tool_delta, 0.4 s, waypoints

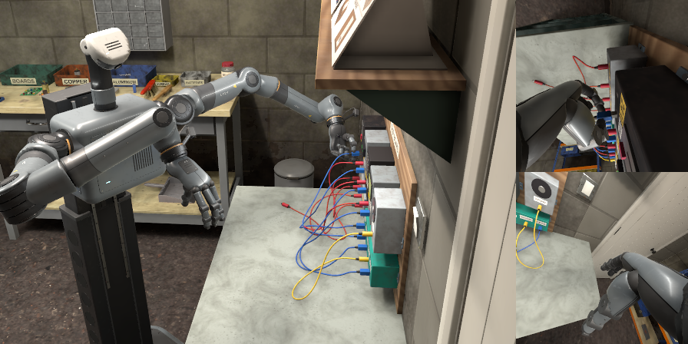R -156 660 1124, 0 100 0, 73 0 -68, 96, tips 17 -13 122, 29 106 123, 6 107 125, -18 107 121. L 314 801 1716, 38 7 -92, 24 -97 2, 1, tips 16 -34 107, 25 -57 110, 6 -45 63, -14 -43 56. Base. Camera 1002, -1 45 89, 100 3 0

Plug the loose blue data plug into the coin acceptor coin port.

R501500500 L503501497499500500499t502494497i499509495m500500500r500501500 B500500500
